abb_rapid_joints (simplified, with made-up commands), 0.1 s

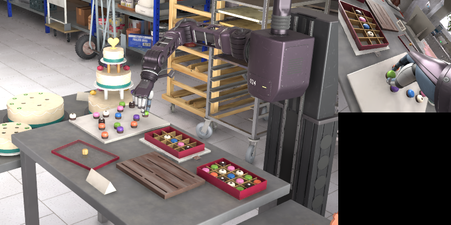R joints 76 86 -90 121 81 -41 1, 415 -281 57, 0 0 -100, 82 57 0, 11, tips 12 22 104, 13 55 105, 5 36 60, -8 34 53, -18 33 48. Torso joints 645. Base. Camera 1372 1408 828, -49 -79 -37, -85 52 3
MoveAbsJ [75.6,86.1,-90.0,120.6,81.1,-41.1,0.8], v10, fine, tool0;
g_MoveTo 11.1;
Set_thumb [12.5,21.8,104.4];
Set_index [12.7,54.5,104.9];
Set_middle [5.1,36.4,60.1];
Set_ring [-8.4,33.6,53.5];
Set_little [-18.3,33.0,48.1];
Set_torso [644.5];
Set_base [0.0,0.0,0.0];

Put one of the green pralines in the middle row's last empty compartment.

MoveAbsJ [76.7,84.5,-88.5,122.9,78.8,-43.9,5.9], v100, fine, tool0;
g_MoveTo 0.0;
Set_thumb [12.6,24.8,103.9];
Set_index [12.9,52.2,104.3];
Set_middle [5.0,36.3,59.9];
Set_ring [-8.4,33.7,53.9];
Set_little [-18.1,32.9,48.0];
